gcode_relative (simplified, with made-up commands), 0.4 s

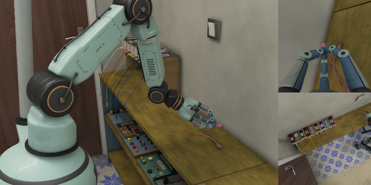R 564 -7 868, 72 -42 -55, -47 28 -84, 0, tips 0 -4 146, 8 3 147, -7 2 147. Base. Camera -145 -904 1460, 38 85 -37, 90 -43 -5

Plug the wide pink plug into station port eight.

G91 G1 X2.3 Y20.5 Z71.8 A-1.0 B-1.7 C4.2 S0.0
M100 (thumb) 0.0 -3.8 2.0
M100 (index) 5.3 3.5 4.5
M100 (middle) -6.1 3.2 4.7
